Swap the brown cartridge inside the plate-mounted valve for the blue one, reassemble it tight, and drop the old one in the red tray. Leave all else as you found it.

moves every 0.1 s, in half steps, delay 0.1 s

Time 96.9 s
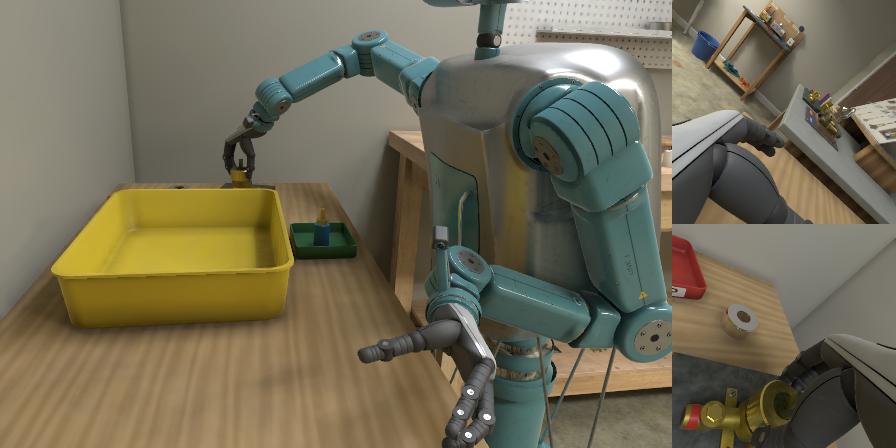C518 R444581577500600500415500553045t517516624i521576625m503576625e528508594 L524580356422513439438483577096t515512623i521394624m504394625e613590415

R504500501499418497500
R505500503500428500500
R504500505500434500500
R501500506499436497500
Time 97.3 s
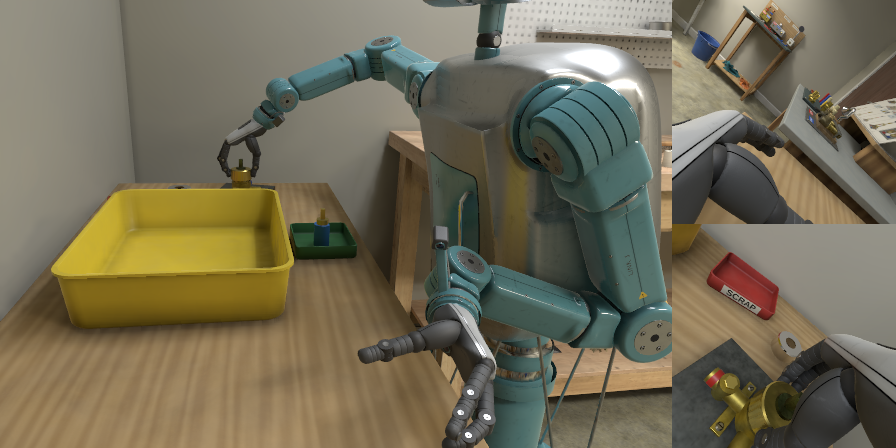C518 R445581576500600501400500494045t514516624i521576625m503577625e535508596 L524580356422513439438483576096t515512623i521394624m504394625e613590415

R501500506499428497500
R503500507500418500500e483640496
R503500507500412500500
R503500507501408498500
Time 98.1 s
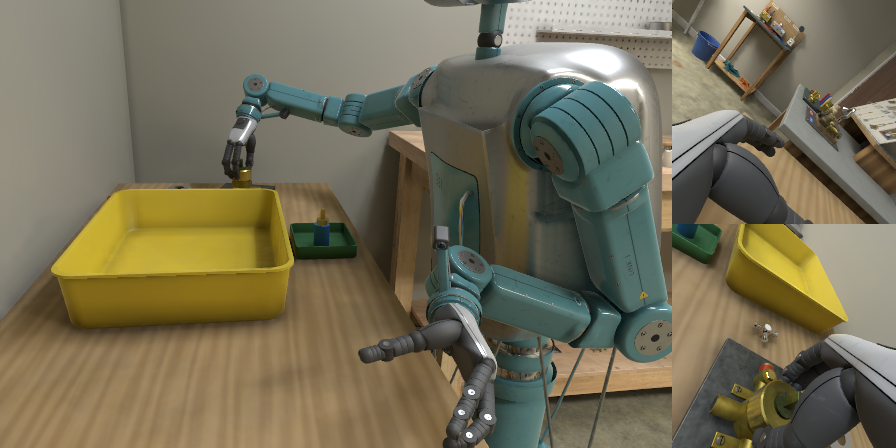C518 R445581577499600500472500404045t516516624i521576625m503576625e516544586 L524580356422513439438483576096t515512623i521394624m504394625e613590415

hold
R501500503501496498500
hold
hold
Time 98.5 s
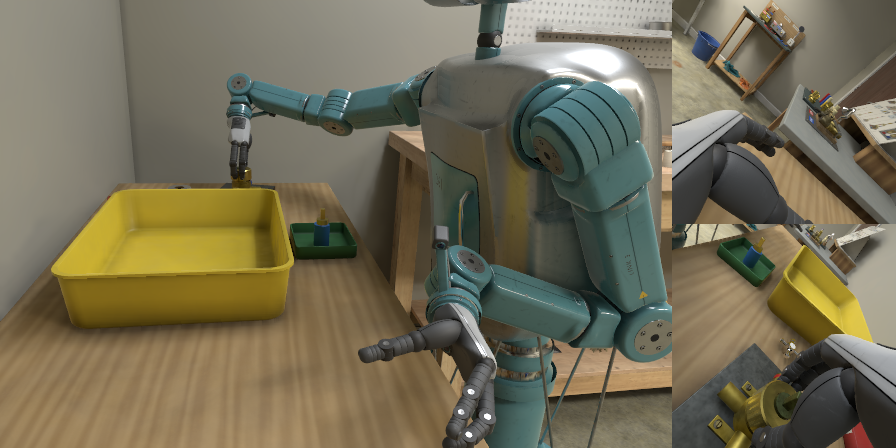C518 R445581577499600500501500400045t517516624i521576625m503576625e506542580 L524580356422513439438483576096t515512623i521394624m504394625e613590415

R502500504501504498500t498520496i500487498m501492498
R501500503501508498500t499507499i500496499m500497499
R501500503501512498500t500499500i500501500m500501500
R502500504500520500500t500499500
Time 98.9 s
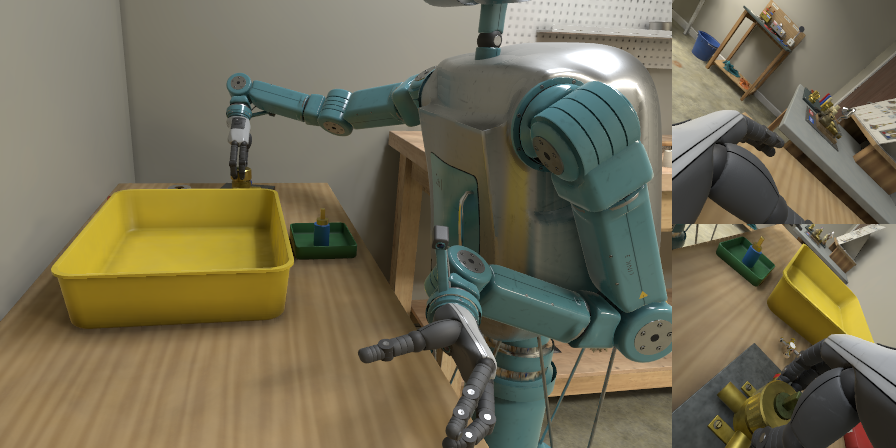C518 R445581577500600500500500400046t516515624i522576625m504576625e507542580 L524580356422513439438483576096t515512623i521394624m504394625e613590415

R502502504498542499500t500499500i499502500m500502500
R502502504499564497500t500499500i499502500m500503500
R502500504501584498500t500495500i500505500m500506500
R501498503500598500500i500508500m500506500e606454568
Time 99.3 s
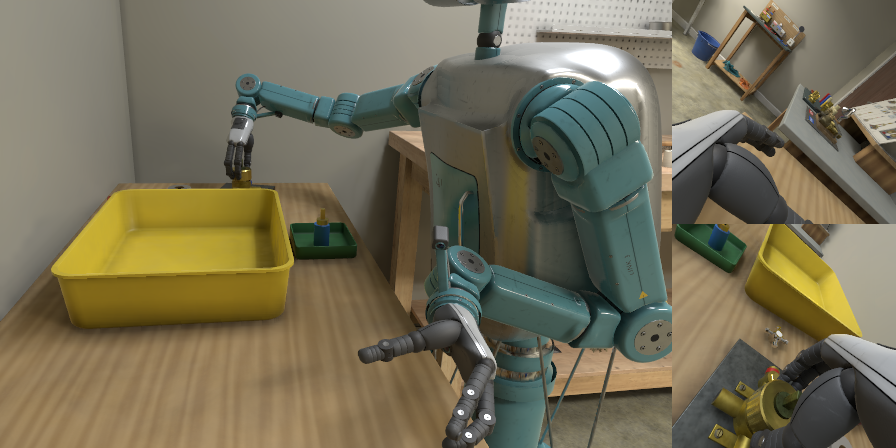C518 R445581577500600500472501404051t516513624i521579625m503578625e515544585 L524580356422513439438483576096t515512623i521394624m504394625e613590415

R502498501499602502500t499497500
R501500498499600502500i500502500m501502500
R498500496499590502500i500499500e538362516
R498500496499576502500
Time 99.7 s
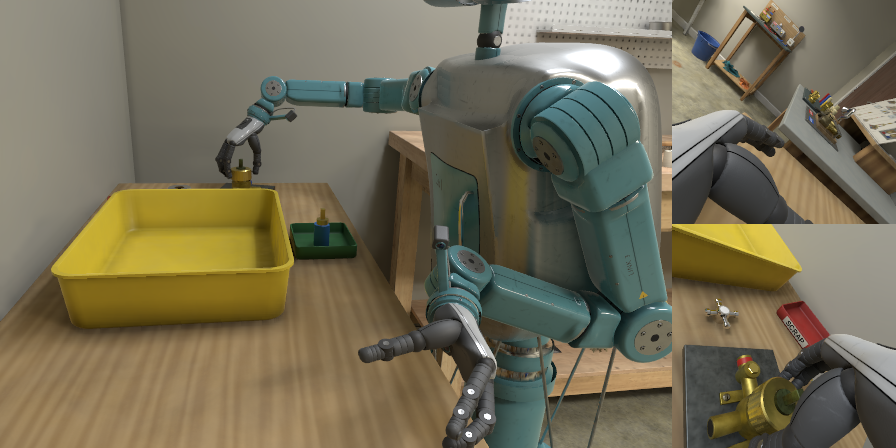C518 R445581578501600501416501446061t516509624i521586625m504584625e535527598 L524580356422513439438483577096t515512623i521394624m504394625e613590415

R499500502499570502500
R500502500498568499500e491446489
R498500499498570499500
R498500499499572502500
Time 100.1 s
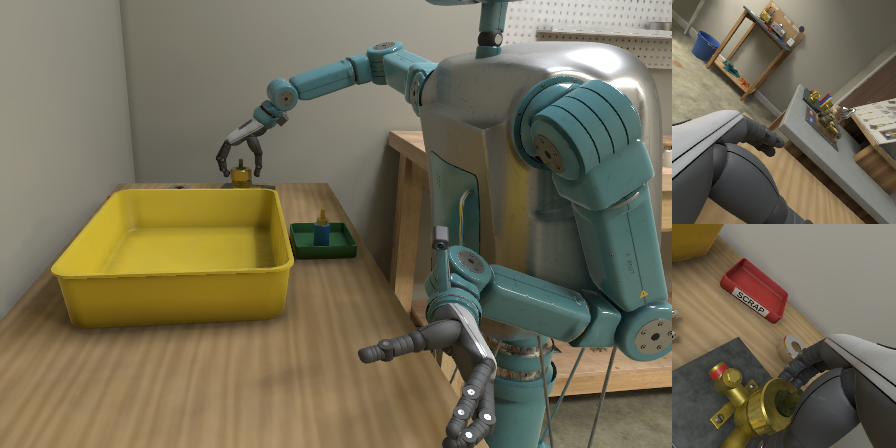C518 R445581577501600501400501496061t515509624i521585625m504584625e535510597 L524580356422513439438483576096t515512623i521394624m504394625e613590415

R496498502501578503500e474504492
R498498503502584501500e449474475
R497498501500590500500
R497498501499598502500
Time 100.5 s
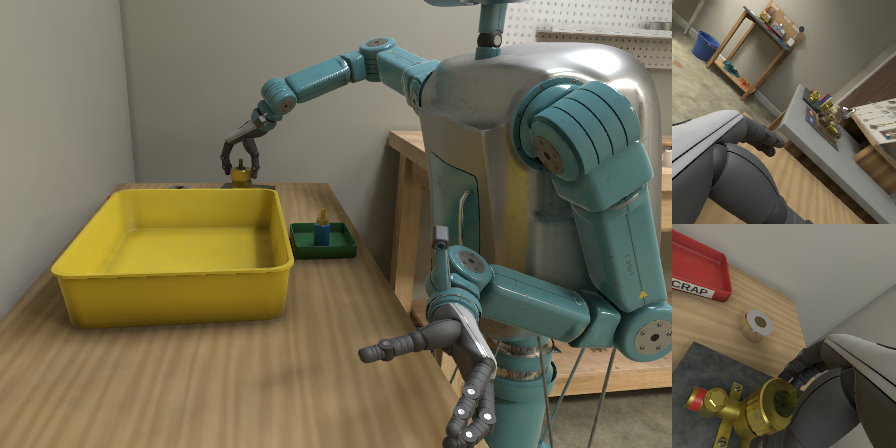C518 R445581577501600501413501550061t515509624i521585625m504584625e529508594 L524580356422513439438483576096t515512623i521394624m504394625e613590415

R497502501501604503500
R497502501502608501500
R500500500500608500500
R500500500500608500500
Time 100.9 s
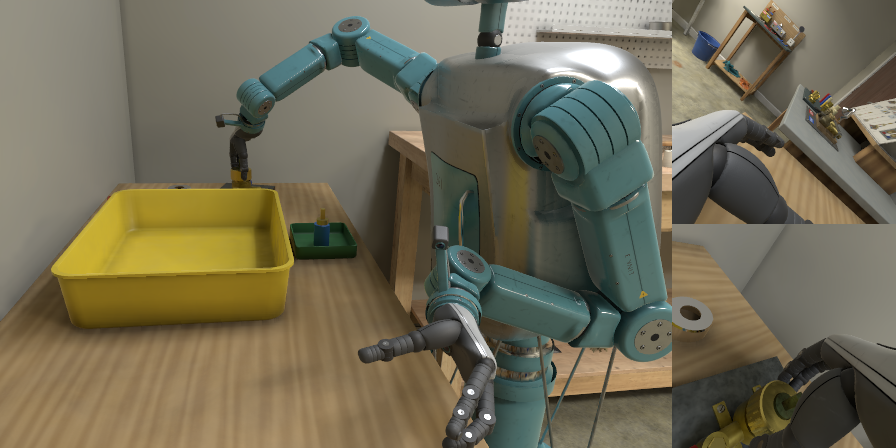C518 R444581577500600500470500595061t515509624i521585625m504584625e511499581 L524580356422513439438483576096t515512623i521394624m504394625e613590415

R499500502500608500500
R499500502500606500500
R501500503500606500500
R501500503500606500500
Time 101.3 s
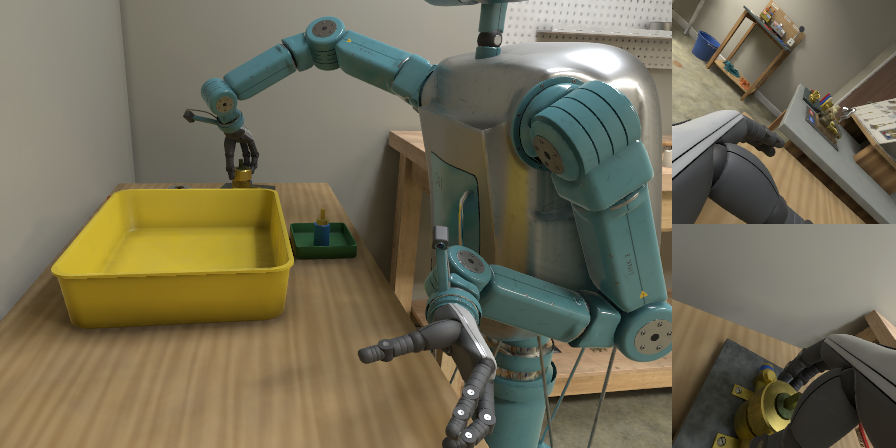C518 R444581578500600500547500588061t515509624i521585625m504584625e497502567 L524580356422513439438483576096t515512623i521394624m504394625e613590415

R502500501500596500500
R500500500500558500500
R499500502502522501500
hold
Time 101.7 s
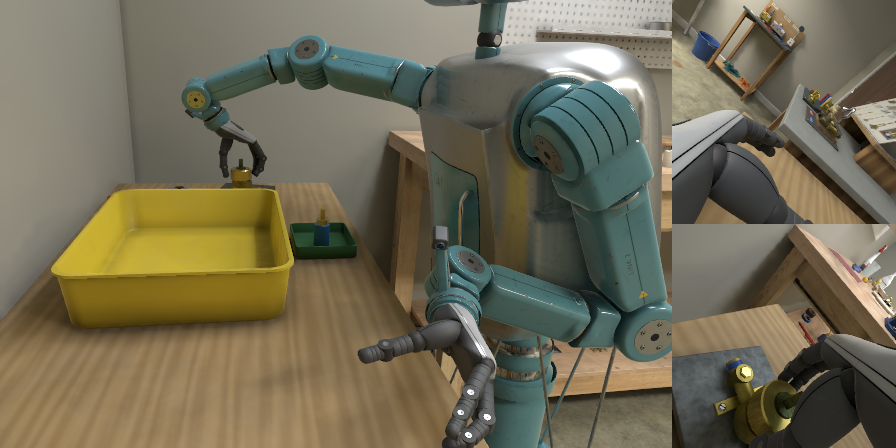C518 R444581578501600500590499543061t515509624i521585625m504584625e489512559 L524580356422513439438483576096t515512623i521394624m504394625e613590415

hold
R502500501500498500500
Rt500501500i500499500m500499500
Rt500505500i500495500m500495500
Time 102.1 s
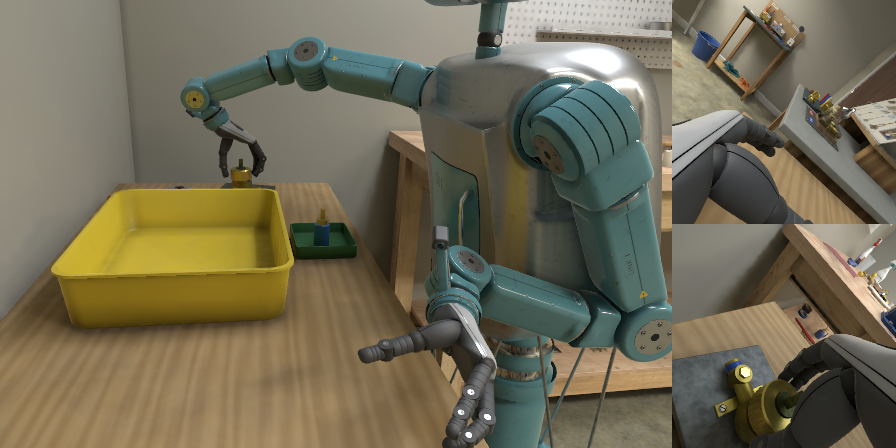C518 R445581578500600500591500541061t515509624i521585625m504584625e489512559 L524580356422513439438483576096t515512623i521394624m504394625e613590415

Ri500495500
Rt500505500i500495500m500495500
Rt500504500i500495500m500495500
Rt500504500i500495500m500495500
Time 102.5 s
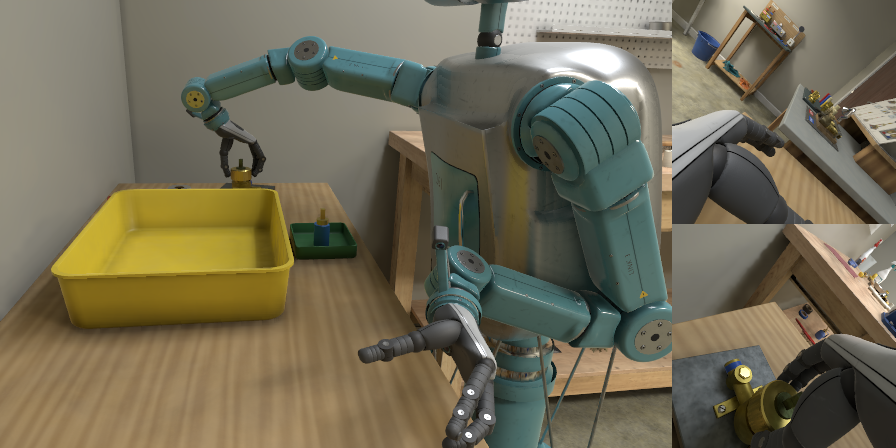C518 R445581578500600500591500542051t515513624i521580625m504579625e489512559 L524580356422513439438483576096t515512623i521394624m504394625e613590415

Rt500499500i500495500m500499500
Rt500506499m500498499
Rt501517498i500491499m500495499
Rt502527495i500485497m500492498
Ri499484497m500491498
R500500500500486500500t501527494i499482496m500488497
R499500502500462500500
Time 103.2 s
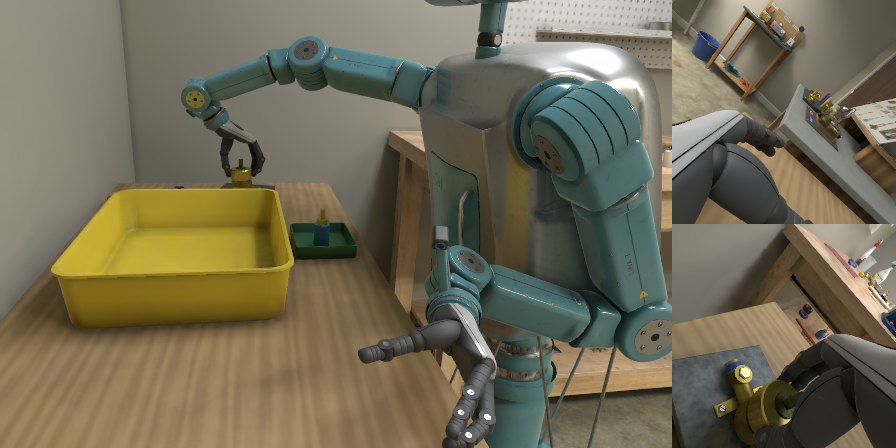C518 R444581578500600500591500542045t516516624i521576625m504577625e489512559 L524580356422513439438483576096t515512623i521394624m504394625e613590415

R497498501500434500500
R498498499500408500500
R498500499500394500500
R500500500498390499500
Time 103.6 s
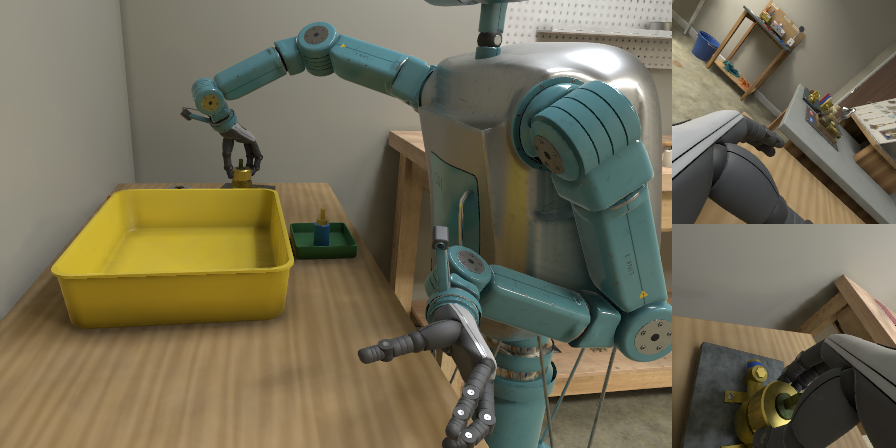C518 R444581578500600500556500583045t515516625i521576625m504576625e494505564 L524580356422513439438483576096t515512623i521394624m504394625e613590415

R501500498498390499500
R501500498500390500500
R501500498500388500500
R503500499500388500500
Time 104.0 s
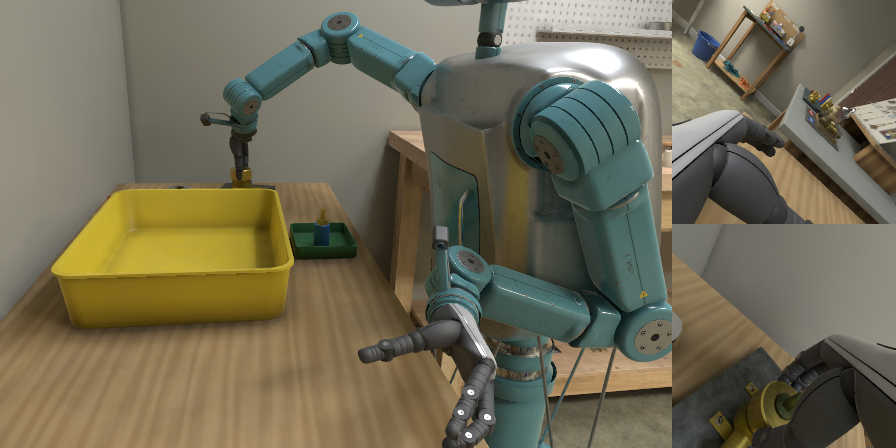C518 R444581577500600500478500598045t516516625i521576625m504576625e507498576 L524580356422513439438483576096t515512623i521394624m504394625e613590415

R503500499500390500500
R504498501500394500500
R504500501500400500500e583562553
R503500499500406500500e558532529
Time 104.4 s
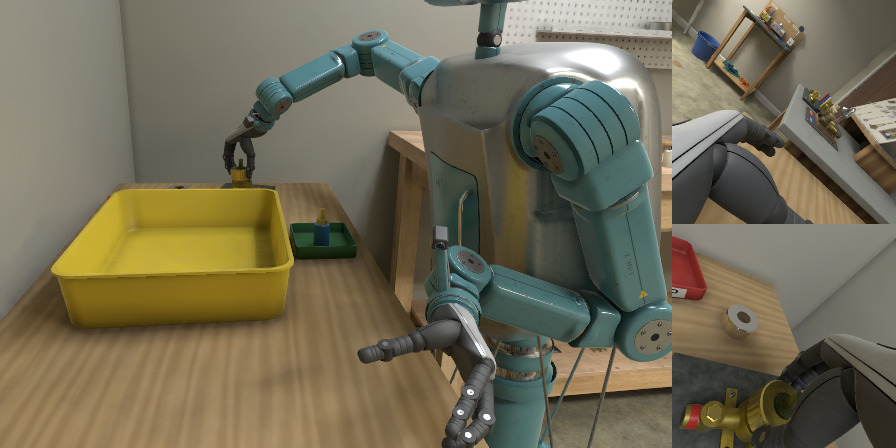C518 R444581577500600500415500553045t517516625i521576625m504576625e526506592 L524580356422513439438483577096t515512623i521394624m504394625e613590415

R503502499499412497500
R503500502499422497500
R504500505500432500500
R504500505500436500500
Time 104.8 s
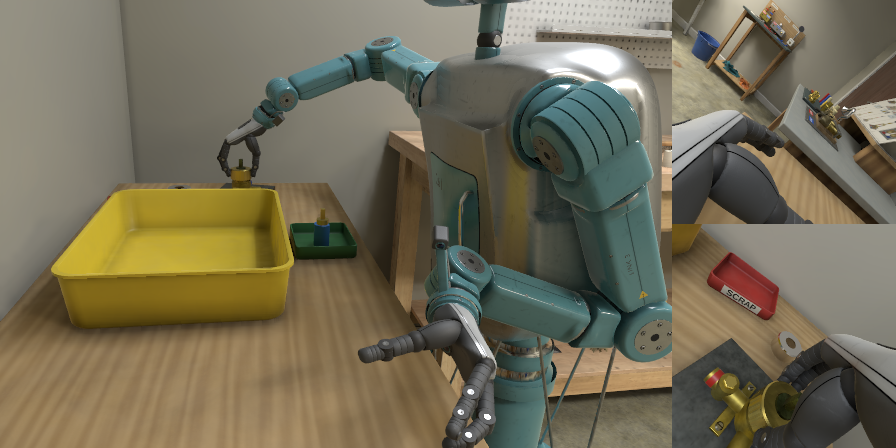C518 R445581576501600501400501493045t515516625i521576625m504576625e534509596 L524580356422513439438483577096t515512623i521394624m504394625e613590415

R501500506500432500500
R501500506501424498500
R503498507500416500500
R503500507498412499500
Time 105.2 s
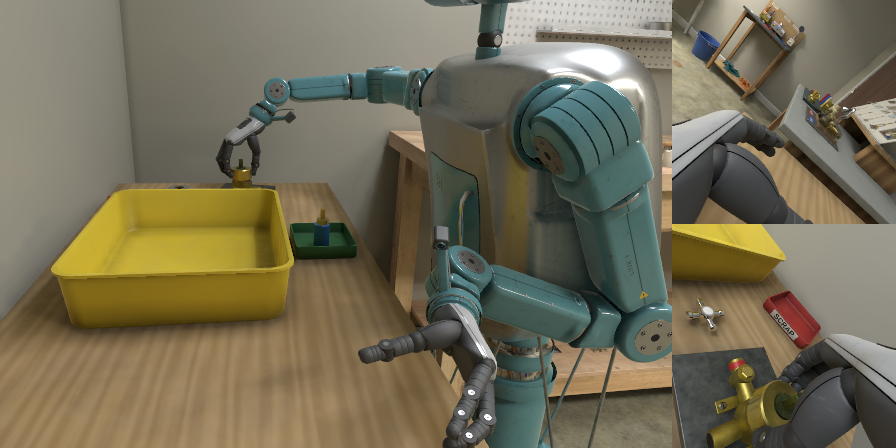C518 R445581577500600501417500445045t517516625i521576625m504576625e535525598 L524580356422513439438483576096t515512623i521394624m504394625e613590415

R502500504501408498500t498527493
R502502504501404498500
R501502506501398498500
R501500506501414498500
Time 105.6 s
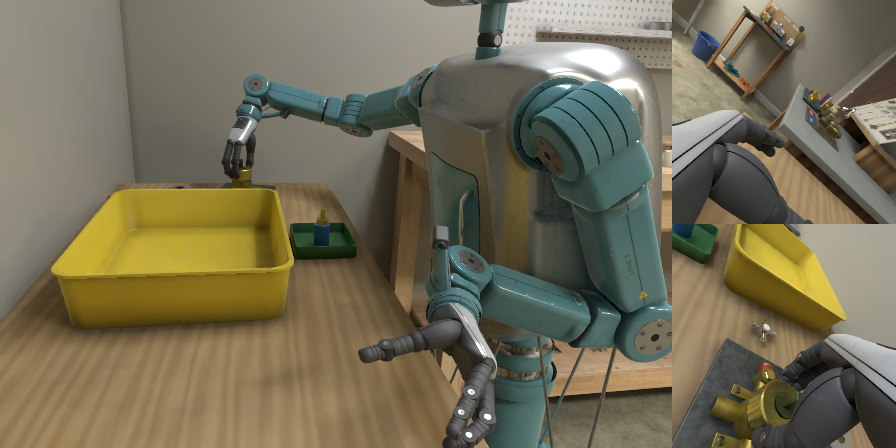C518 R445581577499600500470499404045t517516624i521576625m504576625e519544588 L524580356422513439438483576096t515512623i521394624m504394625e613590415

R501498503501452498500
hold
hold
hold
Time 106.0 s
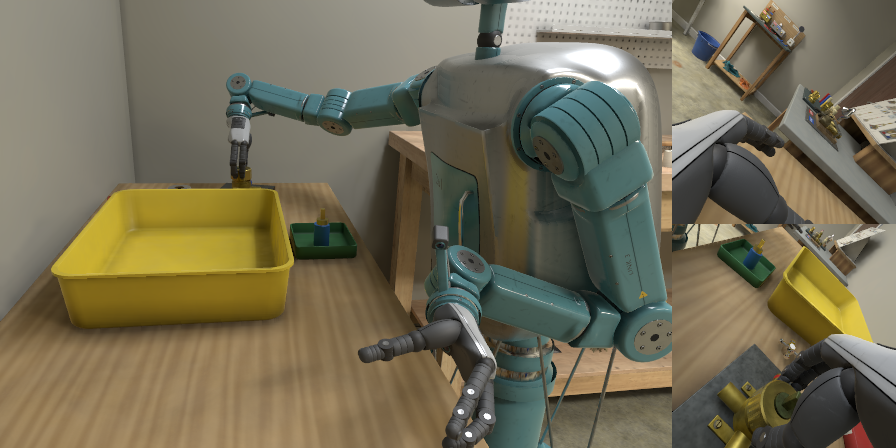C518 R445581577500600500501500400045t517516624i521576625m504576625e506541579 L524580356422513439438483576096t515512623i521394624m504394625e613590415

R501500503501504498500t498515498i500490499m501494499
R501500503501506498500t500501500i500499500m500499500
R501500503501512498500t500499500i500501500m500501500
R502500504500522500500t500499500i500502500m500502500
R502502504500542500500t500499500i500502500m500503500
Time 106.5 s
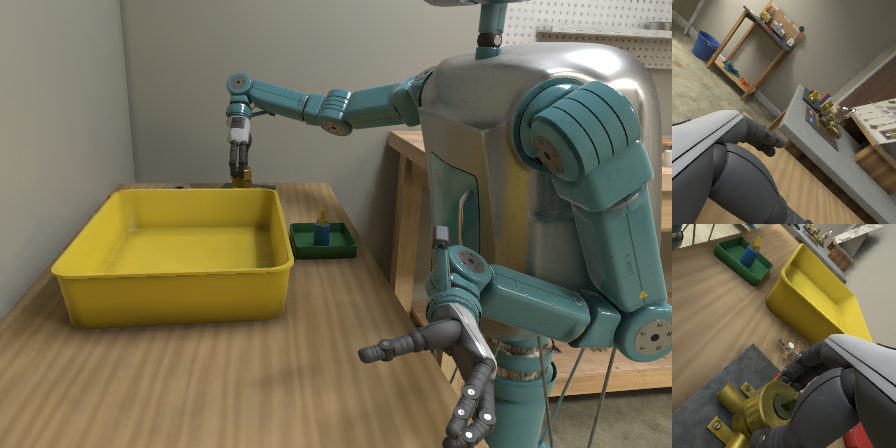C518 R445581577500600500498500400048t517514625i522577626m504577626e507542580 L524580356422513439438483576096t515512623i521394624m504394625e613590415

R502502504501564498500t500499500i500503500m500503500
R502500504501584498500t500494500i499507500m500506500e593494560
R501498503500596500500t499496500i499507500e606452568
R500498500499600502500i500504500
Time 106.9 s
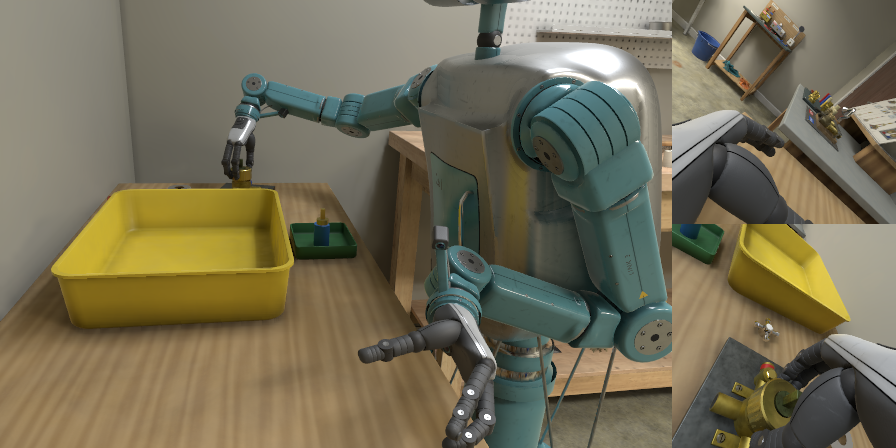C518 R445581578501600501456501410054t516512625i521581626m504581626e520544589 L524580356422513439438483576096t515512623i521394624m504394625e613590415

R499498497499600502500i500500499
R498500496499590502500i500499500e539364517
R498500496499576502500
R499502502499570502500
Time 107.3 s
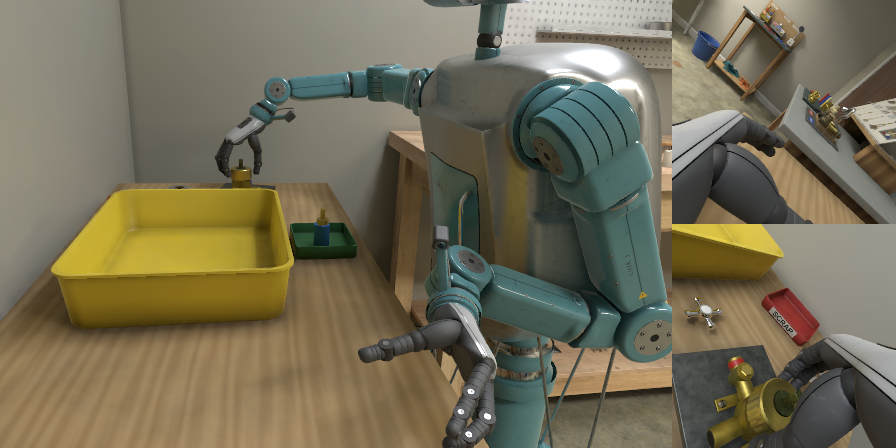C518 R445581577501600501409501460060t516509625i521584625m504584626e535520598 L524580356422513439438483576096t515512623i521394624m504394625e613590415

R500502500500568500500
R498498499499570502500e488476492
R498500499499572502500
R498498503499576502500e474502492
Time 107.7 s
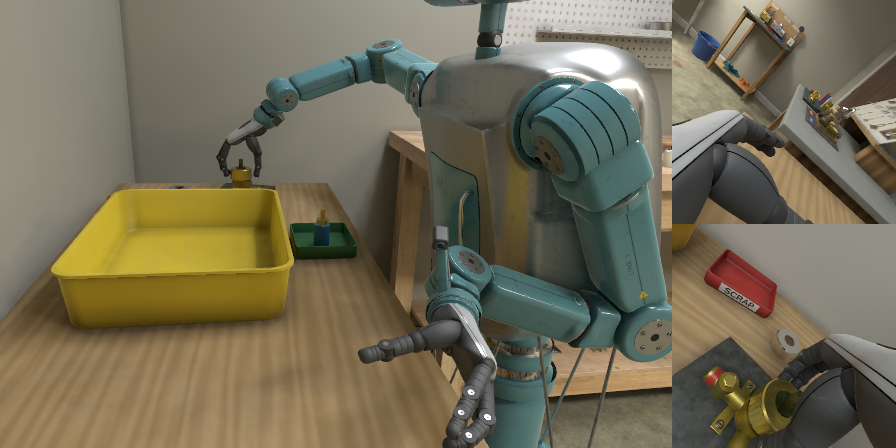C518 R445581577501600501400501508061t516509625i521585626m504584626e535510596 L524580356422513439438483576096t515512623i521394624m504394625e613590415

R497498505500584500500e451470477
R497498501500588500500
R497502498500596500500
R497502501501602503500
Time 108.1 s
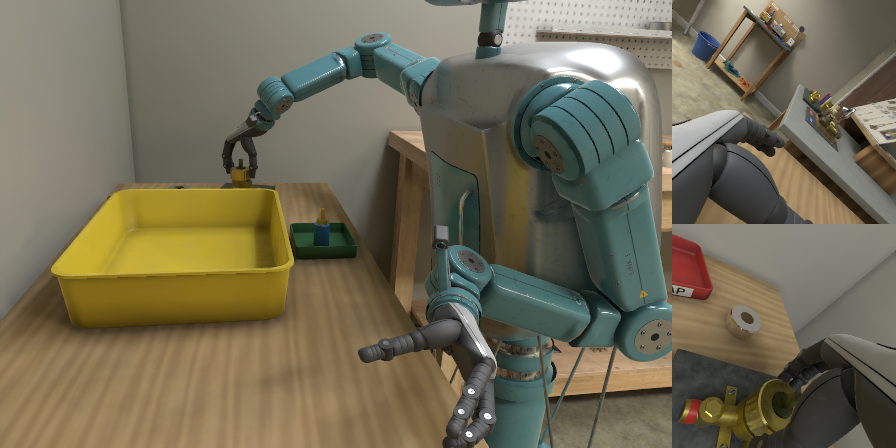C518 R445581577501600500422501563061t516509625i521585626m504584626e525505592 L524580356422513439438483576096t515512623i521394624m504394625e613590415

R499500502502606501500
R499500502500608500500
R500500500500608500500
R500500500500608500500
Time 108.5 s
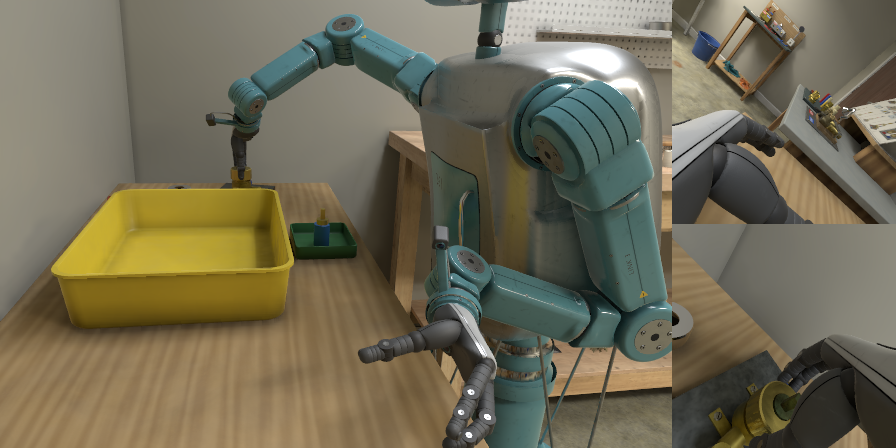C518 R444581578500600500487500599061t516509625i521585626m504584626e507499577 L524580356422513439438483576096t515512623i521394624m504394625e613590415

R501500503502608501500
R501500503502606501500
R502500501500606500500
R500500500500600500500
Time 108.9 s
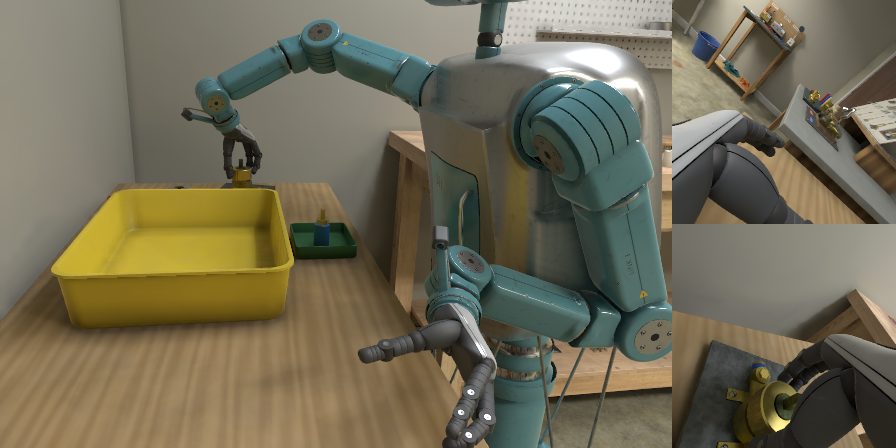C518 R444581578500600501562499579061t516509625i521585626m504584626e494504565 L524580356422513439438483576096t515512623i521394624m504394625e613590415

R499500502500562500500
R499500502500522500500
hold
hold
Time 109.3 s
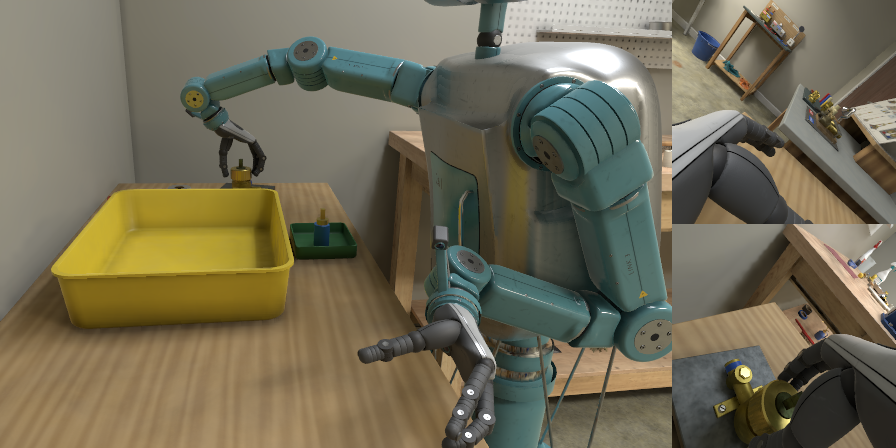C518 R444581578501600500591499541061t516509625i521584626m504584626e489513559 L524580356422513439438483576096t515512623i521394624m504394625e613590415

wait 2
Rt499504500i500496500m500495500
hold
Rt500504500i500496500m500495500
Rt500504500i500495500m500494500
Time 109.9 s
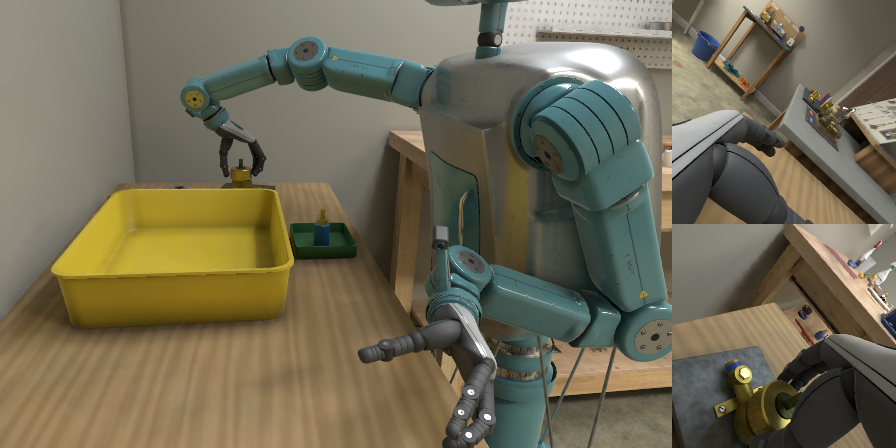C518 R444581578501600500591499542055t515511625i521582626m504581626e489513559 L524580356422513439438483576096t515512623i521394624m504394625e613590415

Rt500504500i500495500m500495500
Rt500504500i500495500m500499500
Rt500500499i500499500m500499500
Rt501510499i500494499m500495499
Rt501520497i500487498m500492498
Rt502526495i500483496m500490497
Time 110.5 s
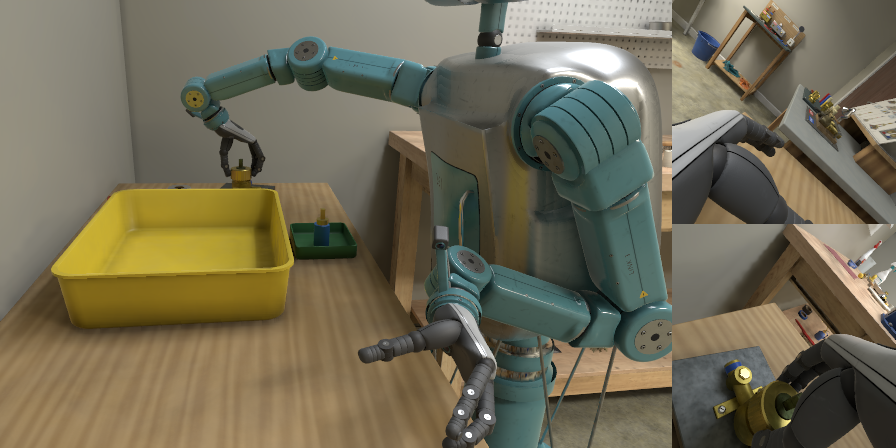C518 R444581578501600500591499542047t515515624i521577626m504577626e489513559 L524580356422513439438483576096t515512623i521394624m504394625e613590415

R500500500500488500500m500490497
R498498499500466500500t501527494i499482496m501488497
R498498499500438500500
R498498499500410500500
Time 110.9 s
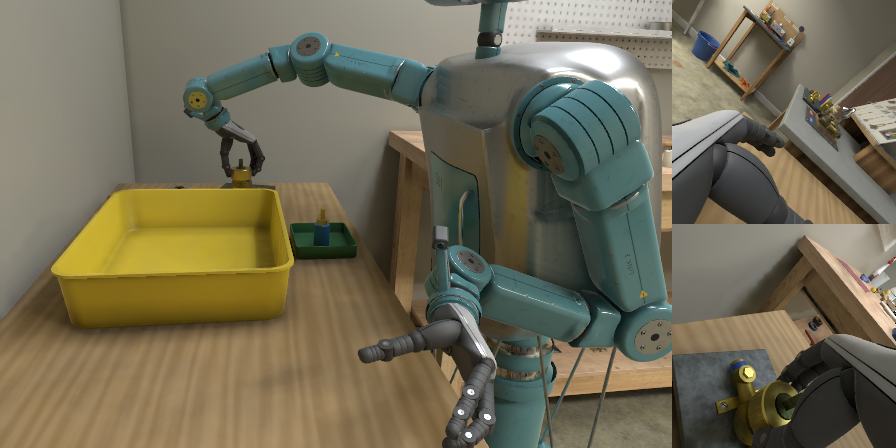C518 R444581578501600500583499556045t516516624i521576625m504576625e490510560 L524580356422513439438483576096t515512623i521394624m504394625e613590415

R498498499500394500500
R499498497500390500500
R501498498498390499500
R501500498498390499500
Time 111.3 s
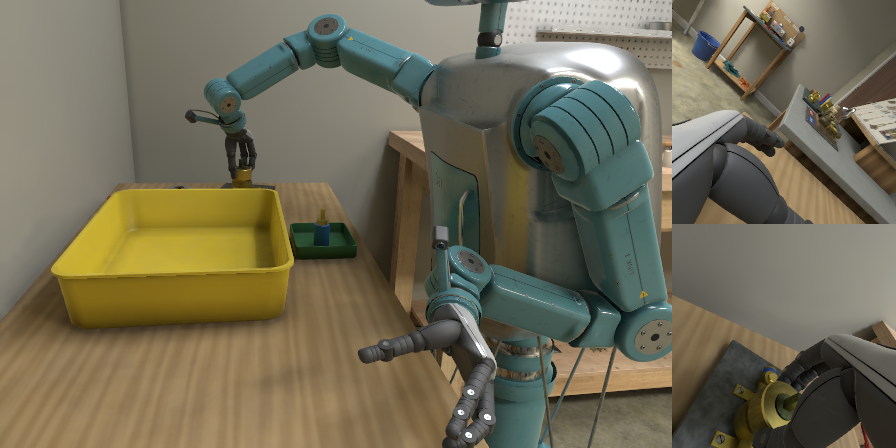C518 R444581578500600501521499598045t515516625i521575625m504576625e499500569 L524580356422513439438483576096t515512623i521394624m504394625e613590415

R501500498500388500500
R503498499500388500500
R503498499500390500500
R504498501500394500500
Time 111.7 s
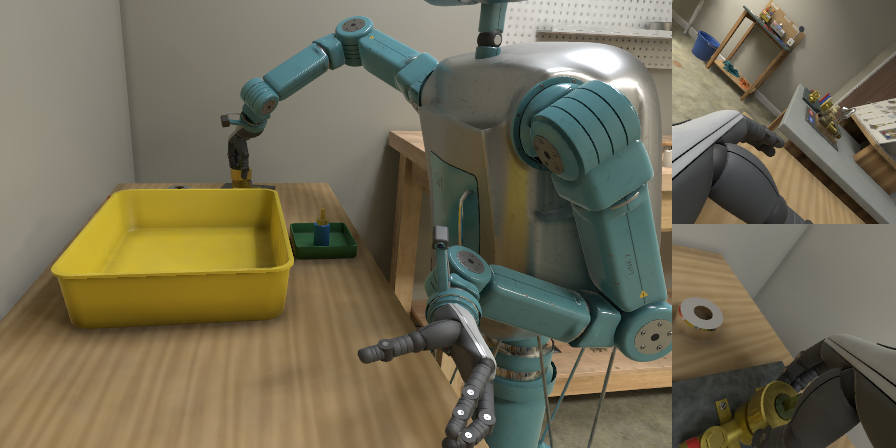C518 R444581577500600500443500582045t516516625i521575625m504576625e515499584 L524580356422513439438483577096t515512623i521394624m504394625e613590415

R504500501500398500500e591570558
R503500499500406500500e564540533
R504500498499412497500
R505500503499422497500
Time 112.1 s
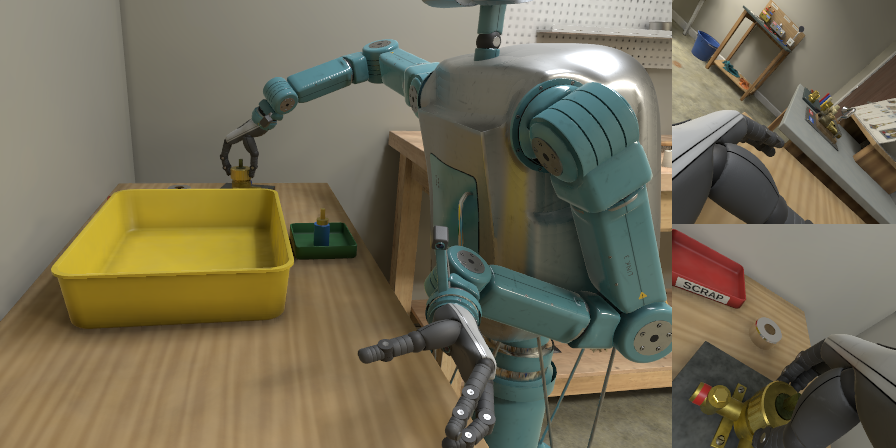C518 R444581576500600500403500523045t515516624i521576625m504576626e532510596 L524580356422513439438483577096t515512623i521394624m504394625e613590415

R504500505498430499500
R503500507500434500500
R501500506500430500500
R501498506501422498500
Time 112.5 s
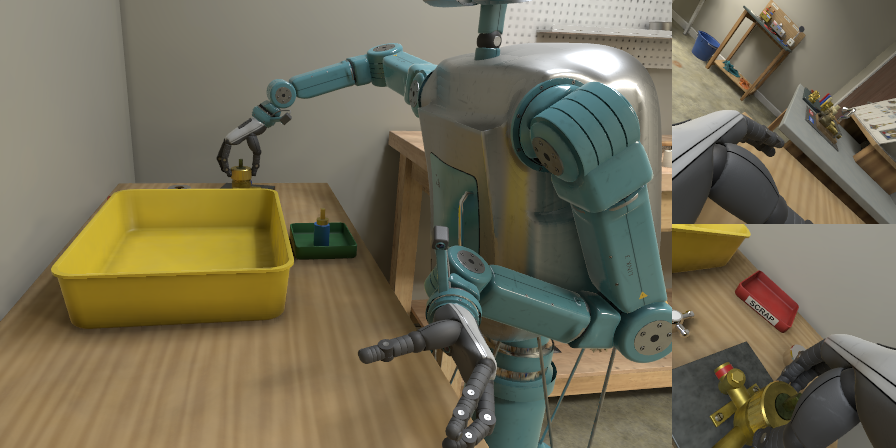C518 R445581577500600501404500471045t516516625i521576625m504576626e536512597 L524580356422513439438483576096t515512623i521394624m504394625e613590415

R503500507499416497500e467646485
R503500507498410499500
R503500507501406498500
R503502507501400498500
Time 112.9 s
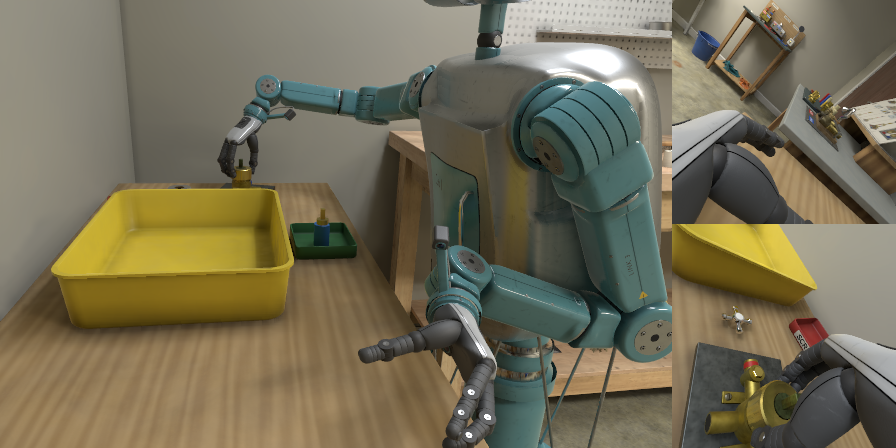C518 R445581577499600500440500420045t517516625i521576625m504576626e529538594 L524580356422513439438483576096t515512623i521394624m504394625e613590415

R501502506501396498500
R502500504499418497500
R502498504499458497500t498527493
R502500504501488498500
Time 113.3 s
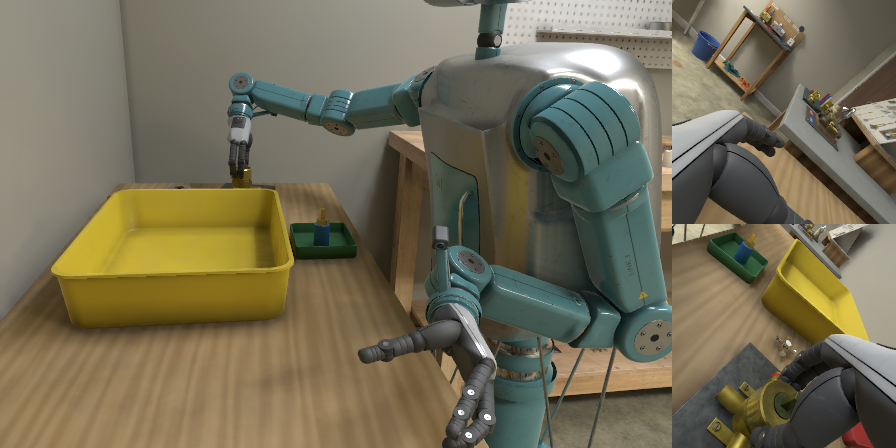C518 R445581577499600500499500400045t518516625i521576625m505576626e508542581 L524580356422513439438483576096t515512623i521394624m504394625e613590415

hold
hold
R501500503499504497500t498514498i500491499m500494499
R501500503499506497500t500500501i500500501m500499500
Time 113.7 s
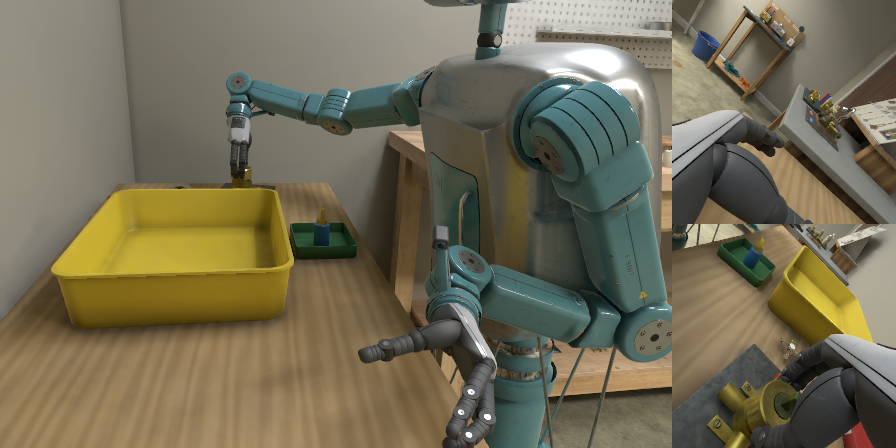C518 R445581577499600500501500400045t518516624i521576625m505576626e506541580 L524580356422513439438483576096t515512623i521394624m504394625e613590415

R502500504501512498500t500499500i500501500m500501500
R502500504501522498500t500499500i499502500m500502500
R502502504501542498500t500499499i500502499m500502499
R502502504500564500500t500498500i500502500m500503500
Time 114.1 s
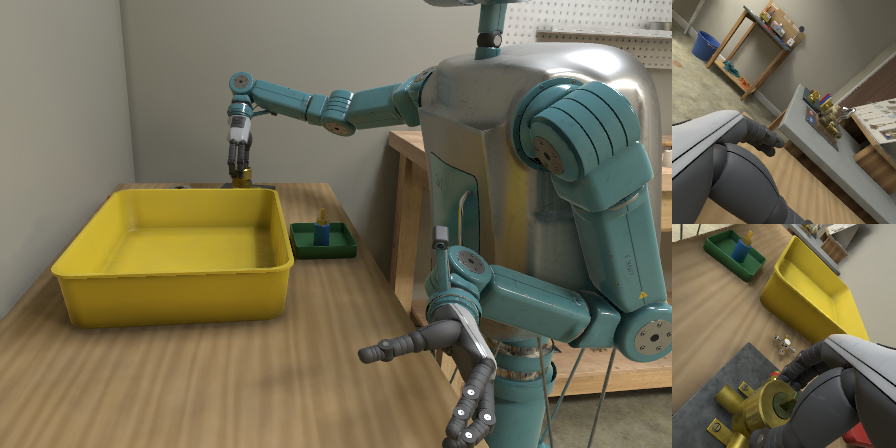C518 R445580577500600501490501401050t518513625i521578626m505578626e508542581 L524580356422513439438483576096t515512623i521394624m504394625e613590415

R503502502500584500500t499494500i500507500m500507500
R502498504500598500500t498496500i499507500m500506500e604454567
R502498501499604502500i499504500
R501498498497602501500
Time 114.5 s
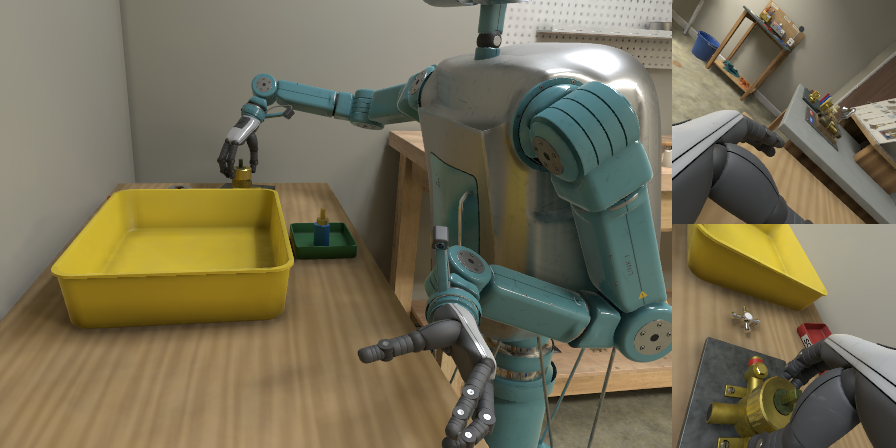C518 R445581578500600502433502426061t517509625i521585626m504584626e526541593 L524580356422513439438483577096t515512623i521394624m504394625e613590415

R499500494497590501500t499500500i500499500e536366514
R498502496497578501500
R498502499499570502500
R500502500500568500500e492450490
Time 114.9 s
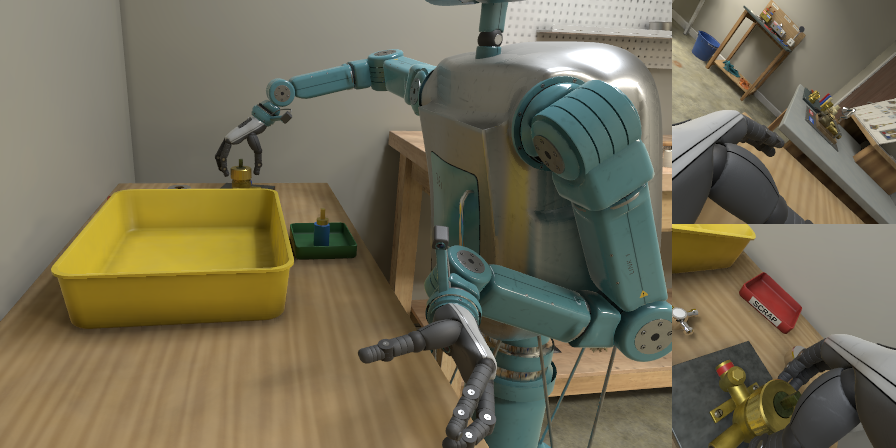C518 R445581577501600501402501479061t515509624i521585626m504585625e536516598 L524580356422513439438483576096t515512623i521394624m504394625e613590415

R498498499499570502500
R497500498499572502500
R496498502499576502500e474504492
R498498506500582500500e453464476
